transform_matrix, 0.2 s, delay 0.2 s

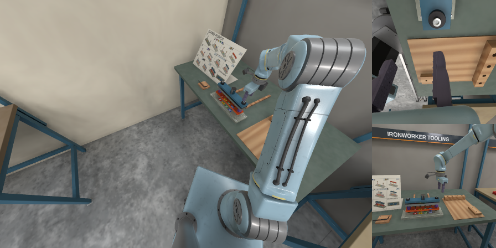R 611 61 216, 0 -1 -100, 86 -51 1, 50. Camera 6 210 700, 51 20 -84, 36 -93 0
matrix: 0.508 0.861 0.002 0.611 0.861 -0.508 -0.008 0.061 -0.006 0.006 -1.000 0.216; gripper: 0.050

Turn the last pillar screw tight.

matrix: 0.508 0.861 0.000 0.547 0.861 -0.508 -0.008 0.054 -0.007 0.004 -1.000 0.272
